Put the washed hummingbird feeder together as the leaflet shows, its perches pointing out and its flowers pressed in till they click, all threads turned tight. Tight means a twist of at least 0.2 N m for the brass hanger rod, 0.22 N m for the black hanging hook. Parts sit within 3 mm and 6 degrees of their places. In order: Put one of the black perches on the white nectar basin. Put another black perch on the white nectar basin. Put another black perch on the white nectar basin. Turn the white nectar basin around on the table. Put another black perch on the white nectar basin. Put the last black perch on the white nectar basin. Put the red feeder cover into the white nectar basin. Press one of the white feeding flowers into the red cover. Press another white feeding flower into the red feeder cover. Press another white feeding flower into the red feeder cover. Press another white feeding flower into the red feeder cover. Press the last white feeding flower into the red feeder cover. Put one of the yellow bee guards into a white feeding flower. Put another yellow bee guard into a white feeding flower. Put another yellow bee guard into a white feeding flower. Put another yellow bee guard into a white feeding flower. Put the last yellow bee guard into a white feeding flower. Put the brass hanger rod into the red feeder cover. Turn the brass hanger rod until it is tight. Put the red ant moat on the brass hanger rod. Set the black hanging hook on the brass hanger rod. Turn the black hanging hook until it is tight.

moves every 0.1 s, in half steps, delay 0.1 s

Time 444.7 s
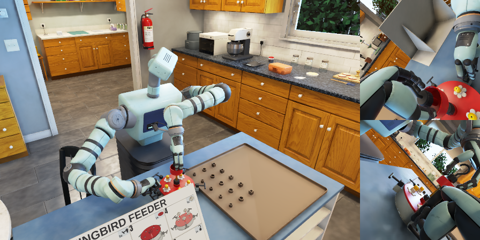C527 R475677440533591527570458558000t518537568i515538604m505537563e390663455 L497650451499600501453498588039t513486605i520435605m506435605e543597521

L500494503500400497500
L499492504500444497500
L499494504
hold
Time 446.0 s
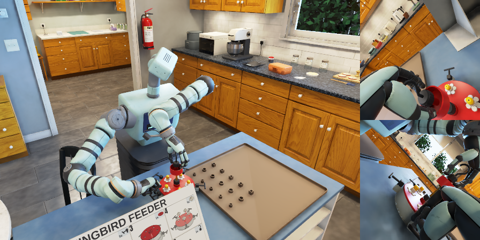C527 R475677440533591527570458558000t518537568i515538604m505537563e390663455 L497650452500600501419500558032t513483605i520439605m506438605e528591520

Lt500494499i500504500m500505500
Lt500495500i500504500m500505500
Lt500501500i500504500m500505500
Li500504500m500505500
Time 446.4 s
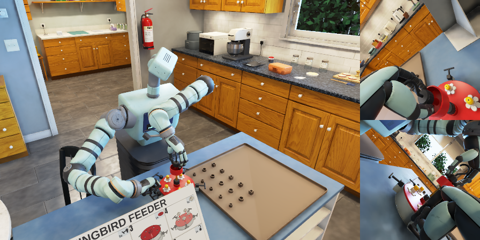C527 R475677440533591527570458558000t518537568i515538604m505537563e390663455 L497650452500600501419500558023t513480605i520444605m506444605e528591520

Li500504500m500505500
Li500505500m500505500
Li500499500
Lt501487497i499505498m499505497
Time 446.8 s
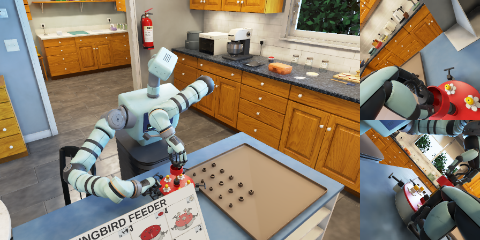C527 R475677440533591527570458558000t518537568i515538604m505537563e390663455 L497650452500600501419500558022t513482605i520447606m506449606e528591520

Lt502475492i498510496m499509494
Lt503472490i498513495m499512493
Lt503479494i498510497m500509496
Li498511497m499510496
